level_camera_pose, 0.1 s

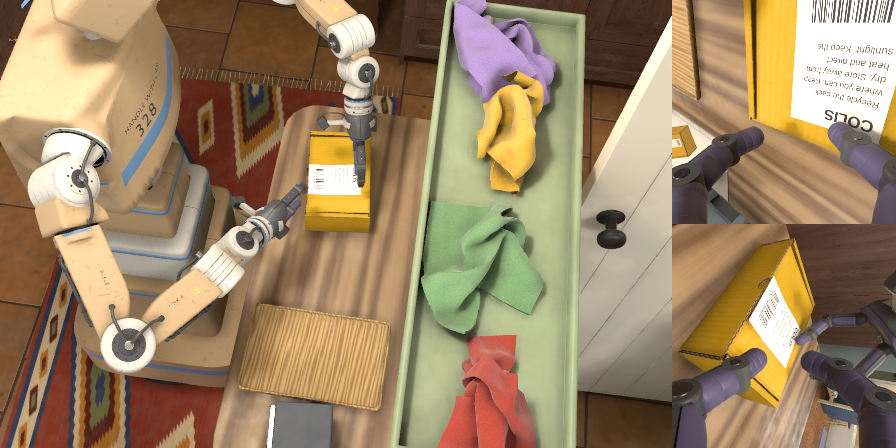R -61 1505 882, 47 47 74, 39 -87 30, 24, tips 0 -21 146, 0 20 146. L 67 1533 953, 4 82 -57, -5 57 82, 47, tips 0 41 148, 0 -22 147. Base. Camera 1646, 1 88 48, 100 -1 0
R485876471547547574539413530024t500500500i500500500 L517883488504582443495557582047t500500500i500500500 B500500500

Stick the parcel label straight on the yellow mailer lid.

R487874461538552576532415542024t500499500 L517880488503582443495557582041t500490499
